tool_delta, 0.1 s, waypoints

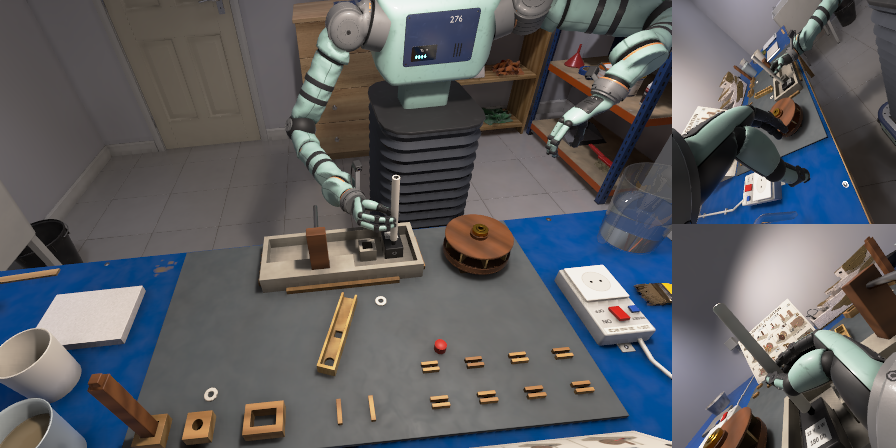R 85 523 605, 90 -2 -43, -43 -10 -90, 8, tips 17 27 104, 19 49 105, 4 48 105. L 477 439 722, 0 100 0, 92 0 40, 56, tips 13 -5 105, 18 -74 105, 4 -73 105. Base. Camera 650, -5 66 75, 100 7 0

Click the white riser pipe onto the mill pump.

R509501500500499501492t497532484i498479489m500491495 L500499500499500500500t500500500i500500500m500500500 B500501500
